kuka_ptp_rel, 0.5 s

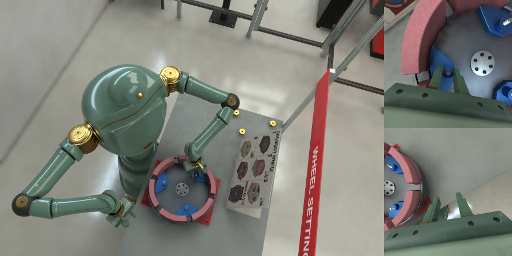R joints 105 78 -107 135 -133 81 26, 404 -303 1030, 37 8 -93, 20 -98 0, 39. L joints 92 33 -112 118 -147 74 54, 436 92 923, 33 -14 -93, -37 -93 1, 26. Torso joints 372. Base. Camera 654 -259 2307, -28 34 -90, 68 73 6

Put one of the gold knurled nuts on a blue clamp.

R: PTP_REL {A1 0.02, A2 0.03, A3 0.01, A4 0.06, A5 -0.02, A6 0.03, A7 0.01}
L: PTP_REL {A1 2.00, A2 0.87, A3 1.26, A4 1.54, A5 2.20, A6 1.35, A7 -1.00}
L: GRIP(38.6)
